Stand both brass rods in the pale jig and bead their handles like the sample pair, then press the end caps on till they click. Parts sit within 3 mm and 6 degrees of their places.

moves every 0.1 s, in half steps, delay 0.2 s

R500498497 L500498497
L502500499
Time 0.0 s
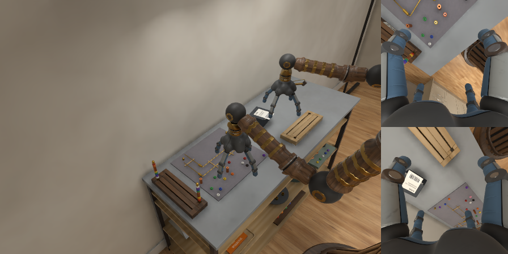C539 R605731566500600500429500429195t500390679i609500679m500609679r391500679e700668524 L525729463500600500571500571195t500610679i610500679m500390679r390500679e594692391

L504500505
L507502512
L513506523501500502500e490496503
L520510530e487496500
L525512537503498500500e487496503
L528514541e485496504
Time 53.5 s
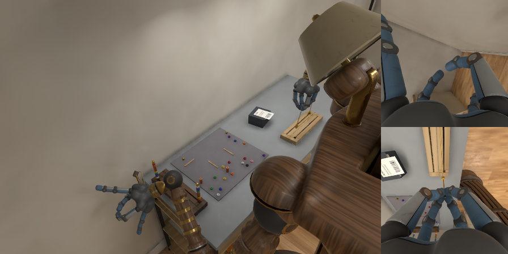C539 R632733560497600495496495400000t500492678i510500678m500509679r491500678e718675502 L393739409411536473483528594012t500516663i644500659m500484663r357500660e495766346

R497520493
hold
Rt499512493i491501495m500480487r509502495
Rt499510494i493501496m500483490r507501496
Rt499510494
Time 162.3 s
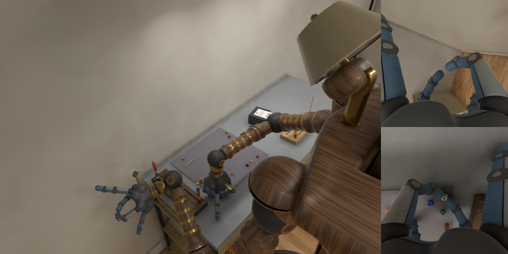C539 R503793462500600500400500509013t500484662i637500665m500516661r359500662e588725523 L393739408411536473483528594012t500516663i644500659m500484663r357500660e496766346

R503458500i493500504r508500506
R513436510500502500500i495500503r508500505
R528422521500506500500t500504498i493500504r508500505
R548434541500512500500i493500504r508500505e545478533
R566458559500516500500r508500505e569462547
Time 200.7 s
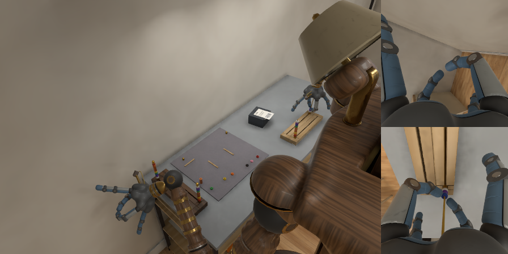C539 R672776615500600500503500600021t500480662i620500675m501520662r381500675e702692516 L394738409411536473483528594012t500516663i644500659m500484663r357500660e496766346

R499478496i513500490r486500490
R500456497i509500493r491500493
R500428497i506500496m499500500r495500496
R500408497r498500498e509452505
R499394498e508442509
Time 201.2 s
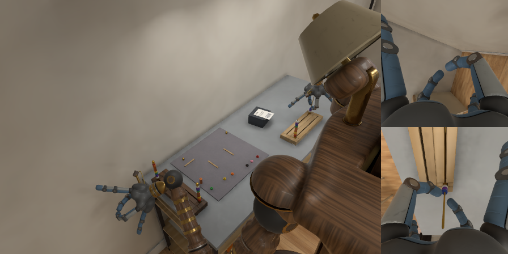C539 R672770615500600500503500600023t500479663i644500659m501522663r356500659e703690515 L394738409411536473483528594012t500516663i644500659m500484663r357500660e496766346

R494392492r499500499e505448509
R473410476498502501500e507460502
R449436456498504501500e511476494
R431464440500504500500e511494491
R420488431500504500500e508508491
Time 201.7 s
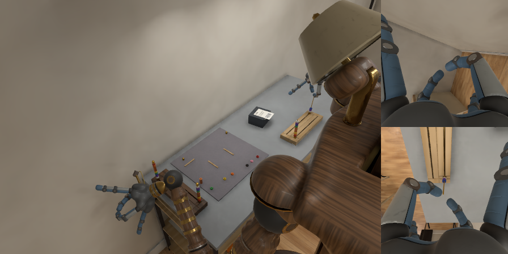C539 R668744612500600500504500600023t500479663i646500658m500522663r354500658e706677515 L394738409411536473483528594012t500516663i644500659m500484663r357500660e496766346

R415500427498506501500e503512495
R414500428498506501500e499514498
R414500428498506501500e496518501
R414500428i500500499e489514509
R414500428497504503500e488516510
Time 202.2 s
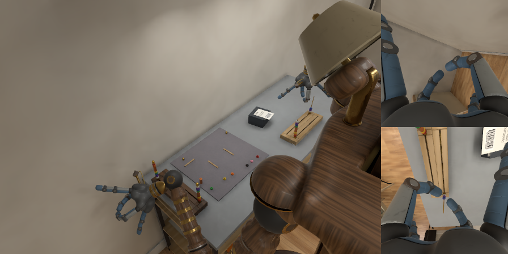C539 R645741594501600501510499600023t500479663i646500658m500522663r354500658e710678512 L394738409411536473483528594012t500516663i644500659m500484663r357500660e495766346

R412502427497506503500i501500499e483518514
R412506427498506501500e480514519
R415510427498506501500e478514520
R416514429498504501500
R416518429498504501500
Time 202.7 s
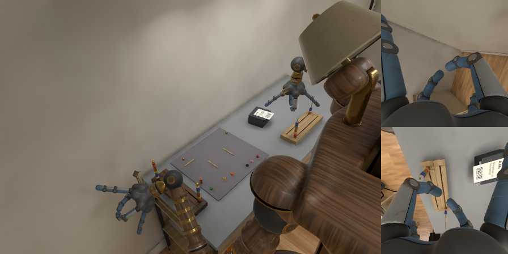C539 R622742575501600501515499599023t500479663i646500657m500522663r354500658e707681514 L394739409411536473483528594012t500516663i644500659m500484663r357500660e495766346

R418522430498506501500
R416524432498506501500e454524532
R418524430498504501500e450524533
R418524430498504501500e447528533
R419524432501504502500e444528533
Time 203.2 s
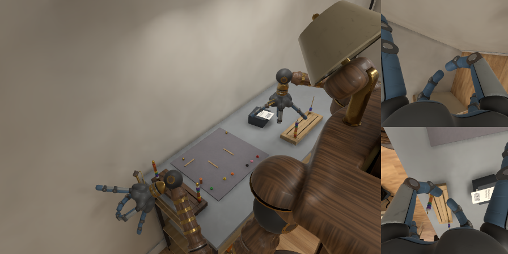C539 R598748556501600500520500598023t500479663i646500657m500522663r354500658e697687521 L394738409411536473483528594012t500516663i644500659m500484663r357500660e495766346

R419524432501504502500e437530533
R418526430498506501500e427532534
R419526429498506501500e423530532
R419524432500504500500
R419524432500504500500
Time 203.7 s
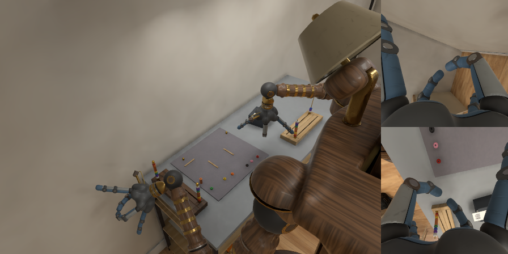C539 R575756538501600500526500597023t500479663i646500657m500522663r354500658e680695531 L394738409411536473483528594012t500516663i644500659m500484663r357500660e495766346

R420526431500504503500e411532521
R420524431500504503500e411530518
R420524431500506503500e405532513
R419526432500506500500e402532510
R419526432500504500500e400530504
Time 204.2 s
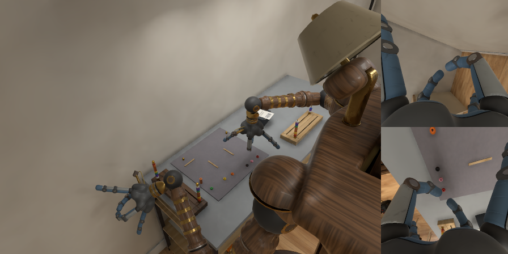C539 R552763519500600500530500595023t500479663i646500657m500522663r354500658e656704538 L393739409411536473483528594012t500516663i644500659m500484663r357500660e496766346

R420524431500504503500e401528498
R422524432500504503500e401528493
R420524433501504502500e399526487
R420526433501506502500e400524481
R422526432500506503500e404524477
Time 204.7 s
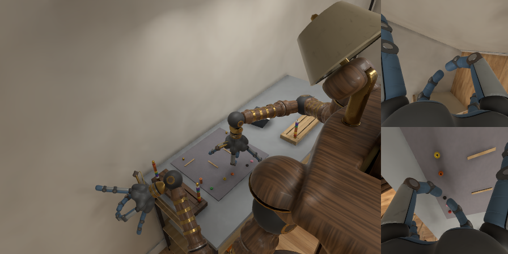C539 R529771501501600500535500594023t500479663i646500657m500522663r354500658e628712539 L393739409411536473483528594012t500516663i644500659m500484663r357500660e496766346

R422524432500504503500e405522472
R420524433500504503500e407518468
R423524437500504503500e410514465
R428522440500504503500e419512463
R445516454500504503500e439508470
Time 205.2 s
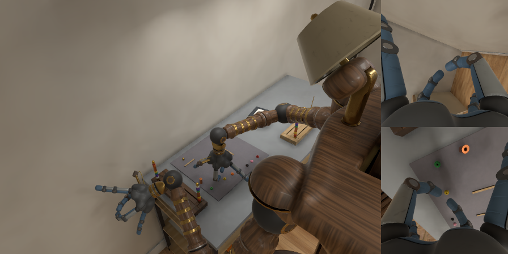C539 R506778483501600500540500592023t500479663i646500657m500522663r354500658e600717532 L393739408411536473483528594012t500516663i644500659m500484663r357500660e496766346

R465510469e461504480
R484504487500502503500
R497500497
hold
hold
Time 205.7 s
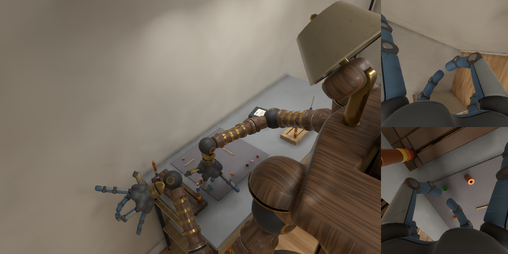C539 R495782473501600500543500591023t500479663i646500657m500522663r354500658e585719525 L393739408411536473483528594012t500516663i644500659m500484663r357500660e496766346

hold
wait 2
R504500502
hold
R504498502
hold
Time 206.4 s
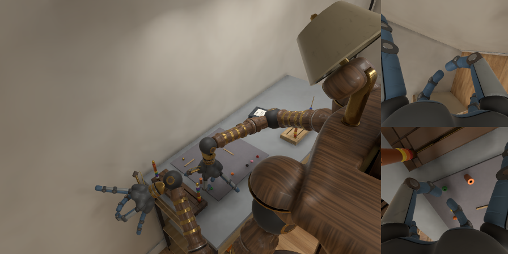C539 R495782474500600500543500591023t500479663i646500657m500522663r354500658e585719525 L393739408411536473483528594012t500516663i644500659m500484663r357500660e496766346

hold
hold
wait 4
R502512499
R502524499
R503536500
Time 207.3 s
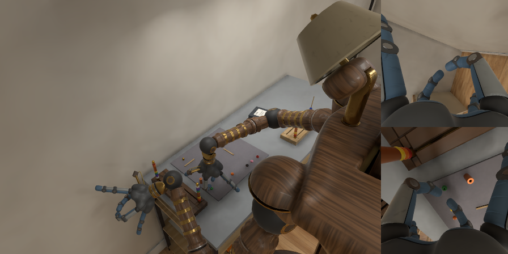C539 R495782474500600500543500591023t500479663i646500657m500522663r354500658e586719525 L393739408411536473483528594012t500516663i644500659m500484663r357500660e496766346

R503542500
R503536500e503510495
R503524500
R503512500
hold
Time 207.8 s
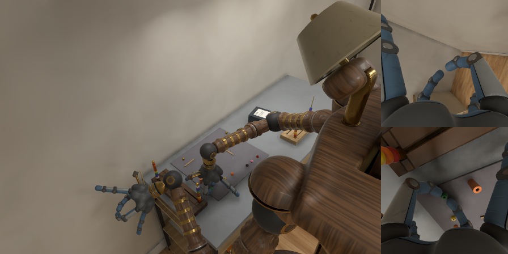C539 R495792474500600500543500591023t500479663i646500657m500522663r354500658e587723523 L393739408411536473483528594012t500516663i644500659m500484663r357500660e496766346

Rt500499500
hold
Rt500502500m500498500
Rt500504501m500496501
hold
Rt500504501m500496501
Rt500505500m500495500
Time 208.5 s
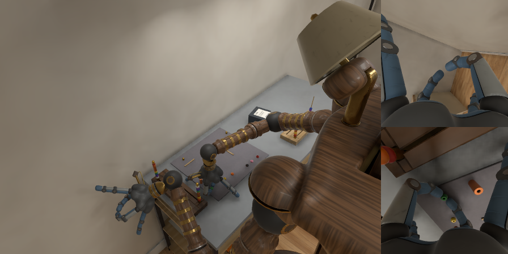C539 R495793474500600500543500590018t500482663i646500657m500519663r354500658e587724523 L393739408411536473483528594012t500516663i644500659m500484663r357500660e496766346

Rt500501500m500499500
Rt500501498i498500502m500497497r502500502
Rt500503497i493500506m500494495r507500506
Rt500504496i493500506m500492494r508500506
Rt500504497i492500506m500493495r508500506
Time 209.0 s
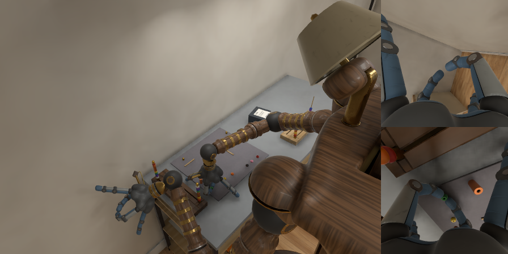C539 R495793474500600500543500590013t500484662i645500658m500517662r355500658e587724523 L393739408411536473483528594012t500516663i644500659m500484663r357500660e496766346

R503496497i492500506m500493496r508500506
R503478497i492500506r508500505
R504456502i492500505r508500505
R513434510500498500500i492500505r508500505e500472518
R525420518i492500505r508500505e510464528
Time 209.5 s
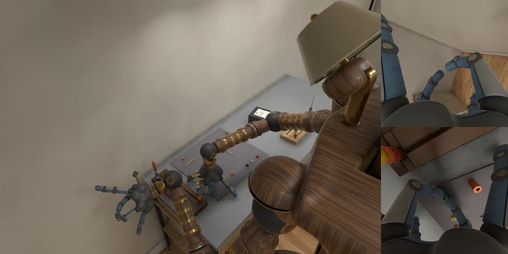C539 R495790474500600500542500591012t500484662i633500667m500516662r368500668e587723523 L393739408411536473483528594012t500516663i644500659m500484663r357500660e496766346

R549428538500498500500i492500505r508500505e538470534
R568446553500496500500i491500505r509500504e564478538
R579458562500494500500r508500504e581482537
R581464565500494497500e586482533
R581466565500496497500i496500501e586472533
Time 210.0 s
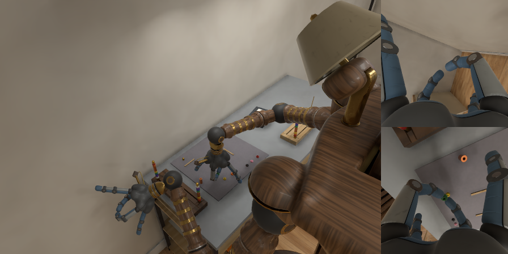C539 R507772483499600500540500592012t500484662i621500675m500516662r381500675e596716531 L393739408411536473483528594012t500516663i644500659m500484663r357500660e496766346

R580466564500496497500e587442543
R580466564500494497500e588436539
R581464565499494498500e596456523
R583466564499496498500e597470511
R582466562500496497500e593470507
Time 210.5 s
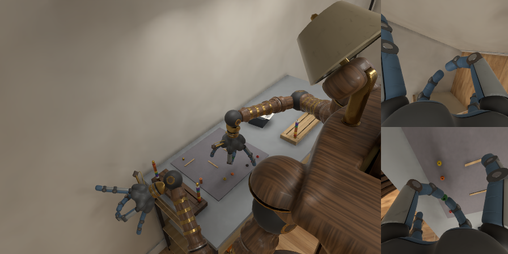C539 R529763501499600501535500594012t500484662i616500676m500516662r384500677e621705541 L393739408411536473483528594012t500516663i644500659m500484663r357500660e496766346

R579464562500496497500e591470501
R579464562499496498500e591470495
R579466562502494499500e591470491
R579466562502494499500e587470486
R579464562500496497500e584458486
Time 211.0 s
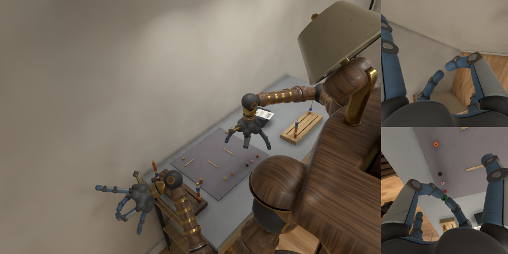C539 R551753518499600500530500595012t500484662i616500676m500516662r384500677e650697542 L393739409411536473483528594012t500516663i644500659m500484663r357500660e496766346

R578466561499496498500e582430487
R578468561500494500500e585432480
R579472562502496499500e578456473
R580484564500496497500e572478468
R581494565500496497500e566488464
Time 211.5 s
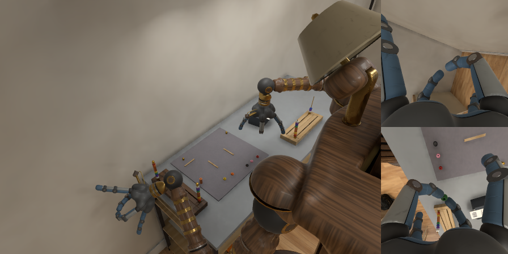C539 R573745536499600500525500597012t500484662i616500676m500516662r384500677e675683536 L393738409411536473483528594012t500516663i644500659m500484663r357500660e496766346

R583498564502496499500e559492462
R583498564502494499500e557492462
R582498562500494500500e552490463
R582500562500496500500e545488466
R582500562502496499500
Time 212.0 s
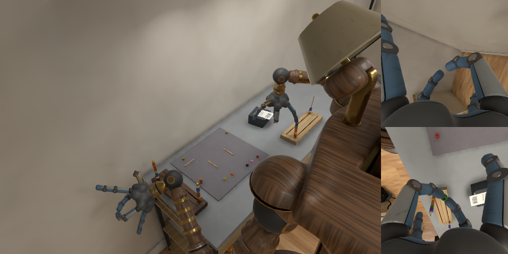C539 R597743555500600500520500598012t500484662i616500676m500516662r384500677e695680525 L394738409411536473483528594012t500516663i644500659m500484663r357500660e496766346

R580498564502494499500
R580498564502494499500
R583498564502496499500e522488480
R583498564502496499500e520488481
R582498562503494497500e516492485
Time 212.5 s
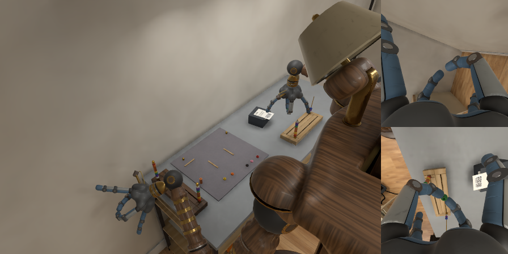C539 R620744573499600499515501599012t500484662i616500676m500516662r384500677e706678516 L394738409411536473483528594012t500516663i644500659m500484663r357500660e495766346

R579498562503494497500e509490492
R580498564502496499500e506492495
R580498564502496499500e503494497
R581498565502496499500e497490505
R581498565502494499500e493492508
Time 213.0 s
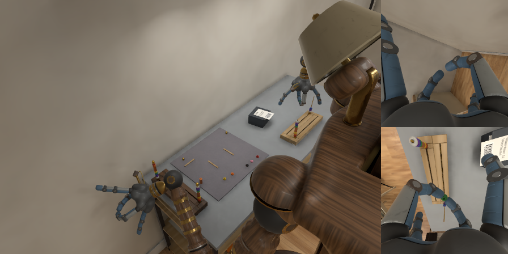C539 R643744591500600499510501600012t500484662i616500676m500516662r384500677e710675512 L393738409411536473483528594012t500516663i644500659m500484663r357500660e496766346

R579496562502494499500e489500512
R576498559502496499500e484508515
R570500554503496497500
R554498541
R534496526503498497500
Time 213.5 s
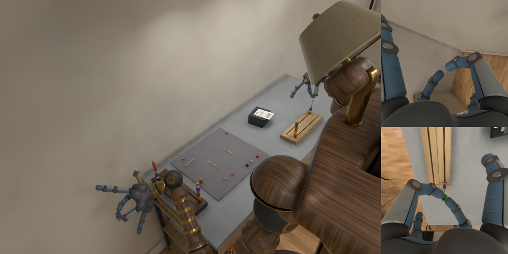C539 R666744609499600499505501600012t500484662i616500676m500516662r384500677e708675514 L394738409411536473483528594012t500516663i644500659m500484663r357500660e496766346

R514496511
hold
hold
R500498497
R500500497
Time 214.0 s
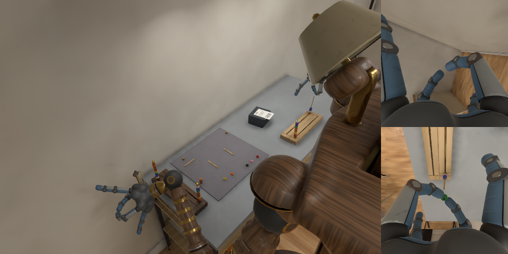C539 R672744615501600500503500600012t500484662i616500676m500516662r384500677e706675516 L393738409411536473483528594012t500516663i644500659m500484663r357500660e496766346

R499514496
R499526496501500502500
R499530496
R501530494e495514504
R500530497500500500500e492510506
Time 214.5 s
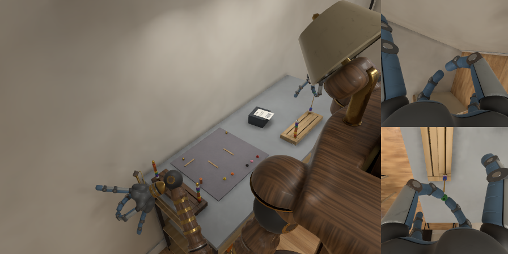C539 R672748615500600500503500600012t500484662i616500676m500516662r384500677e706677516 L394738409411536473483528594012t500516663i644500659m500484663r357500660e496766346

R499532498
R497546497
R499560498
R499566498
R499564498e487532503
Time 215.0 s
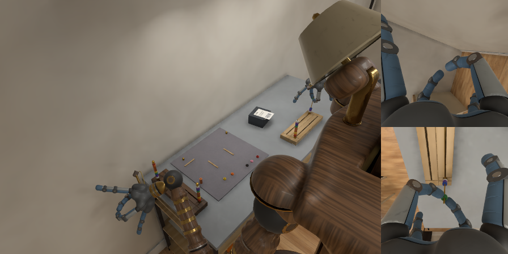C539 R672760615500600500503500600012t500484662i616500676m500516662r384500677e705682516 L393739409411536473483528594012t500516663i644500659m500484663r357500660e496766346

R499548498e490520503
R497532497
R500514497
hold
hold
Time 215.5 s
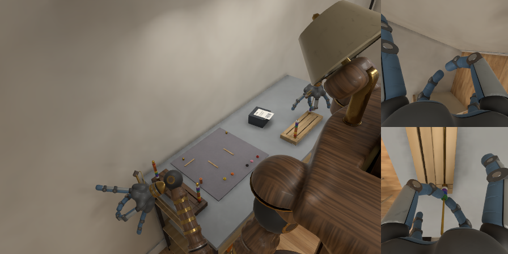C539 R672775615500600500503500600012t500484662i616500676m500516662r384500677e702690516 L394738409411536473483528594012t500516663i644500659m500484663r357500660e496766346

hold
hold
hold
R498496494
hold
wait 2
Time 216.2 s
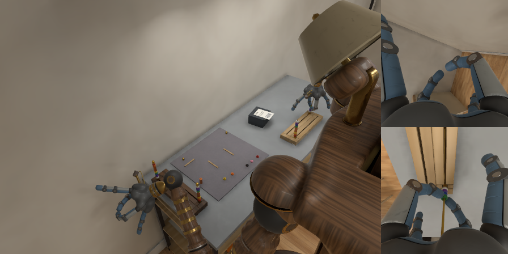C539 R672774615500600500503500600012t500484662i616500676m500516662r384500677e702690516 L394738409411536473483528594012t500516663i644500659m500484663r357500660e496766346

Rt500502499m500496497
Rt500500499m500499500
Rt500499500m500501500
Rt500498500m500502500
Rt500498500m500502500
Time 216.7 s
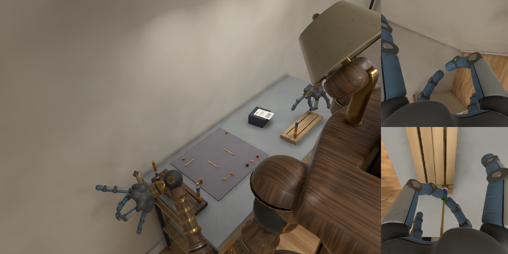C539 R672774615500600500503500600013t500484662i616500676m499516662r384500677e703690516 L394738409411536473483528594012t500516663i644500659m500484663r357500660e496766346

Rt500497500i502500499m500503500r498500499
hold
Rt500498500i513500493m500503500r486500492
Rt500498500i520500489r480500489
Ri518500490r480500488
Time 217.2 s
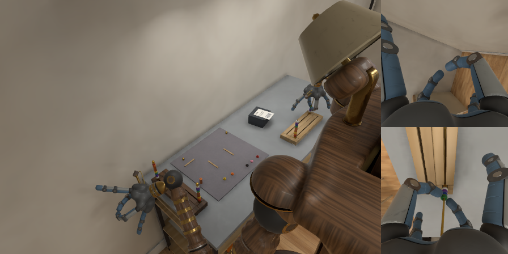C539 R671774615500600500503500600020t500480662i617500676m499520662r383500676e703690516 L394738409411536473483528594012t500516663i644500659m500484663r357500660e496766346

R500486497i516500489r485500489
R500466497i511500492r493500494
R500438497i508500493
R500414497e506456508
R499400496i502500498r495500496e508446507
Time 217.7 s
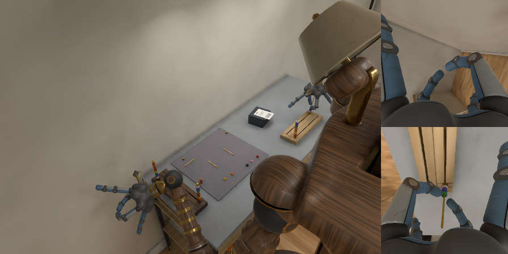C539 R672770615500600500503500600024t500478662i643500660m499521662r362500665e703689515 L394738409411536473483528594012t500516663i644500659m500484663r357500660e496766346

R495392494r495500496e508444504
R481406480r495500496
R453432458r495500495
R429462441498502501500e509490492
R419484432e510498490
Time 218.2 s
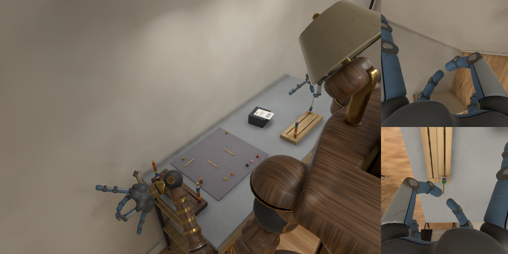C539 R668744612500600501504499600024t500478662i646500657m499521663r357500661e707675515 L394738409411536473483528594012t500516663i644500659m500484663r357500660e496766346

R416496429498502501500r495500496e505510493
R416502429498502501500e500514497
R416502429498502501500e495510504
R415500427498502501500
R415502427
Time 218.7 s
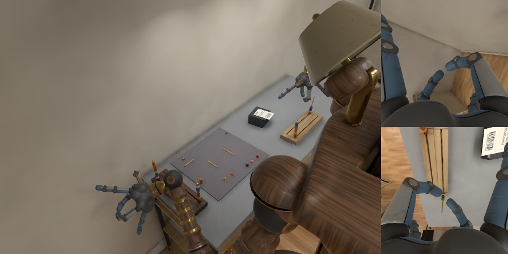C539 R646741594500600501506499600024t500478662i646500657m499521663r356500659e710675511 L393738409411536473483528594012t500516663i644500659m500484663r357500660e495766346

R416506429498502501500r498500498e484516513
R416512429e480512519
R415514430498502501500e475518523
R418520430e471524524
R418524430498502501500e469522525
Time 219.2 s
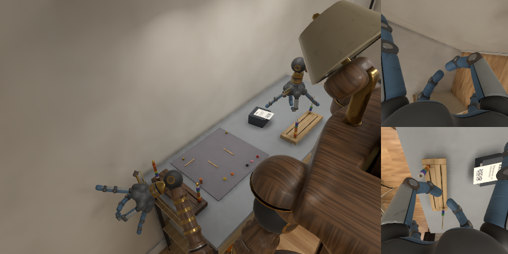C539 R622743575501600501508499600024t500478662i646500657m499521663r356500659e708678514 L394739409411536473483528594012t500516663i644500659m500484663r357500660e496766346

R419526432
R419526432498502501500
R420528431
R420528431498502501500e451528532
R422528432e445524534
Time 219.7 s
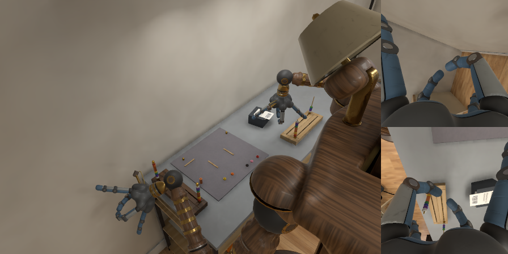C539 R599750557500600501510499599024t500478662i646500657m499521663r356500659e698685521 L394738409411536473483528594012t500516663i644500659m500484663r357500660e496766346

R419528432e438530535
R419528432500502500500e430536534
R422526432e427536531
R422526432500502503500e425532528
R420528431e421532526
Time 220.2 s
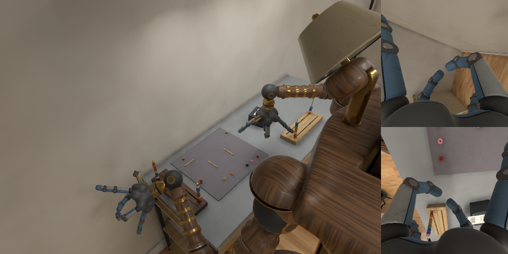C539 R577759539501600500512500599024t500478662i646500657m499521663r356500659e682693530 L393738409411536473483528594012t500516663i644500659m500484663r357500660e495766346

R419528432e412532525
R419528432500502500500e410534522
R422528432e406538514
R422528432501502502500e405534510
R422528432e404530506
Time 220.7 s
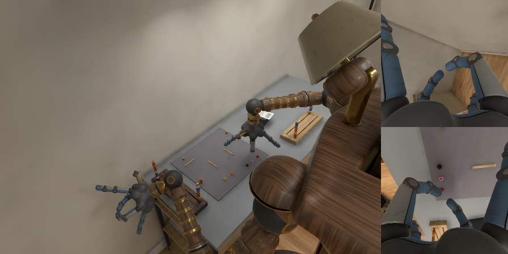C539 R554767520501600500514500599024t500478662i646500657m499521663r356500659e659702538 L393739409411536473483528594012t500516663i644500659m500484663r357500660e496766346

R422526432500502503500e402532500
R422526432e403532494
R420528433e402530490
R424528435500502500500e405526484
R428526437e410524481
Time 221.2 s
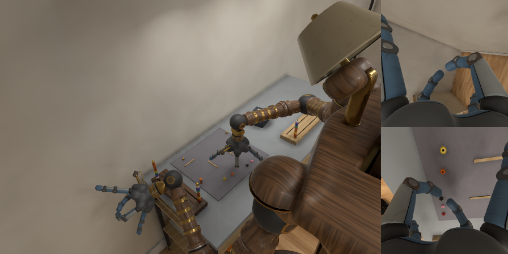C539 R532775502500600500516500599024t500478662i646500657m499521663r356500659e631711539 L393739409411536473483528594012t500516663i644500659m500484663r357500660e496766346

R439520447500502503500e426518482
R456514461
R476508480
R494502492
hold
